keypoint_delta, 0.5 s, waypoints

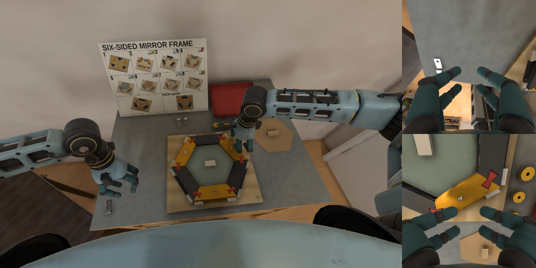R 145 533 296, 0 100 0, -9 0 100, 30, tips 18 -23 109, 19 23 109, -19 23 109, -19 -23 109. L -240 507 118, 9 96 -26, 95 0 31, 27, tips 19 22 131, 19 -21 131, -19 -21 131, -19 22 131. Base. Head -5 58. Camera 587, 0 85 53, 100 0 0

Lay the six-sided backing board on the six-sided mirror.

R588498561500500496498500504t500500500i500500500m500500500r500499500 L500500500499500499499500500t500500500i500500500m500500500r500500500 B500500500
